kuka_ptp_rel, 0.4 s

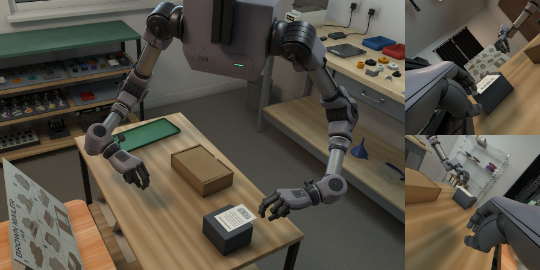R joints -14 26 92 -91 72 90, 327 -183 862, 6 40 -92, 25 88 40, 15, tips 15 32 124, 22 62 125, 5 62 125, -11 40 66, -27 38 60. L joints -31 33 91 -52 52 60, 312 252 869, 39 -50 -77, -42 65 -63, 28, tips 15 -26 125, 22 -69 125, 5 -68 125, -11 -40 66, -27 -38 60. Torso joints 518. Base. Camera 1237 332 1742, -80 -27 -54, -34 94 4

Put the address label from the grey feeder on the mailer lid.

R: PTP_REL {A1 -0.05, A2 0.07, A3 0.02, A4 0.06, A5 -0.02, A6 -0.01}
L: PTP_REL {A1 -11.09, A2 -9.77, A3 6.72, A4 13.11, A5 -6.59, A6 -15.87}
L: GRIP(28.0)
